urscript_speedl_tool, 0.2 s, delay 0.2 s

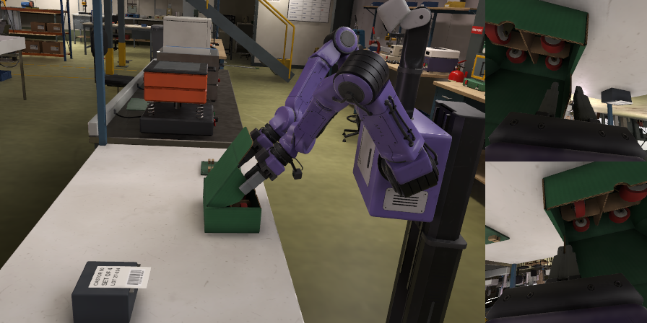R 21 479 1347, -70 71 -5, 5 -2 -100, 2. L 37 480 1148, -70 71 -6, 11 2 -99, 31. Base. Camera 626, 2 33 94, 100 -7 0

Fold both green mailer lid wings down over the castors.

speedl(in_tool([0.000, 0.000, 0.000, 0.00, 0.00, 0.00]), a=5) # right
rq_move(255) # right
speedl(in_tool([-0.001, 0.006, -0.088, -0.03, 0.11, -0.07]), a=5) # left
rq_move(165) # left
set_base([0.000, 0.000, 0.00])
